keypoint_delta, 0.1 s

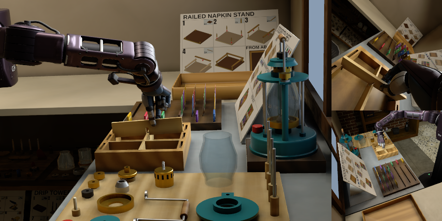R -51 363 1362, 3 100 0, 23 -1 97, 2, tips 13 30 105, 20 44 106, 6 46 105, -9 36 47, -18 35 43. Base. Camera 1263, -1 24 97, 100 6 0

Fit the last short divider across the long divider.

R503502499498500504496500495t503511497i498492497m499497498r500499500l500500500 B500500500
